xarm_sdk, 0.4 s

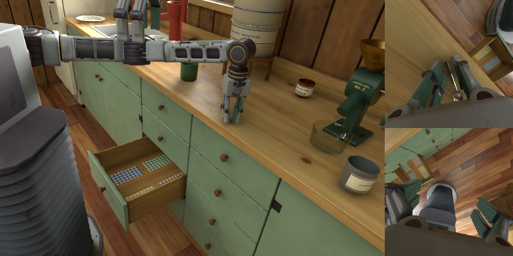R 508 12 1223, 0 0 -100, 0 -100 0, 112. L 743 290 904, 1 0 -100, -96 -29 -1, 26. Camera 680 -538 1366, -7 84 -54, 99 13 8
right.set_servo_cartesian([507.8, 11.6, 1223.4, 179.9, 0.2, -0.1])
right.set_gripper_position(849)
left.set_servo_cartesian([742.9, 290.4, 904.1, -179.7, -0.1, -73.0])
left.set_gripper_position(196)

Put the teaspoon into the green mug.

right.set_servo_cartesian([507.7, 11.7, 1223.4, 179.9, 0.2, -0.1])
left.set_servo_cartesian([742.4, 290.1, 898.4, -179.7, -0.1, -73.0])
